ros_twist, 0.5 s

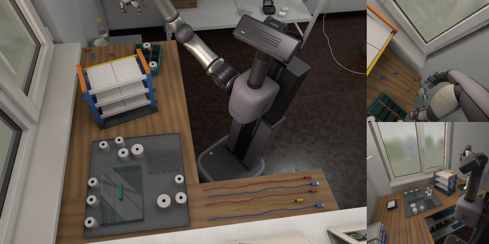R 272 -611 478, -11 -10 -99, 67 -74 0, 56, tips 12 5 104, 20 74 106, 5 74 105, -8 34 55. Base. Camera 753 392 1207, -34 -43 -84, -79 62 0

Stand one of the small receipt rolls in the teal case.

twist: {linear: {x: 0.177, y: 0.159, z: 0.021}, angular: {x: 0.12, y: -0.16, z: -0.32}}
gripper: {position: 0.056}
thumb: {thumb_x: 0.000, thumb_y: 0.000, thumb_z: 0.000}
index: {index_x: 0.000, index_y: 0.000, index_z: 0.000}
middle: {middle_x: 0.000, middle_y: 0.000, middle_z: 0.000}
ring: {ring_x: 0.000, ring_y: 0.000, ring_z: 0.000}
cmd_vel: {linear: {x: 0.000, y: 0.000}, angular: {z: 0.000}}
